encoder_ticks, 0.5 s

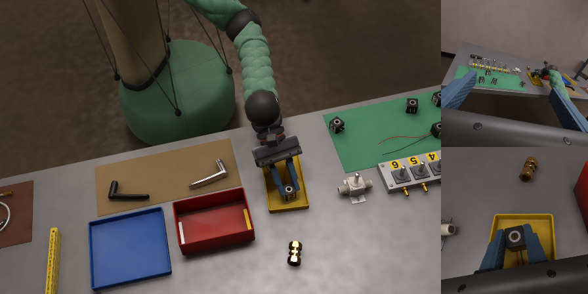R joints 44 -11 56 97 -29 -62 163, 819 -696 36, 54 -55 -64, -72 -70 0, 27. L joints 48 38 -36 101 -69 44 -38, 858 95 303, 29 -95 -7, -95 -30 12, 110. Torso joints 604. Camera 1074 -1352 1185, -33 50 -80, 90 42 -11
2545,1926,2681,3149,1717,1337,3898,27,2589,2478,1641,3194,1262,2554,1614,110,604

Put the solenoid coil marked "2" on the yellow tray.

2545,1926,2681,3149,1716,1338,3898,49,2589,2478,1640,3193,1262,2554,1614,110,604
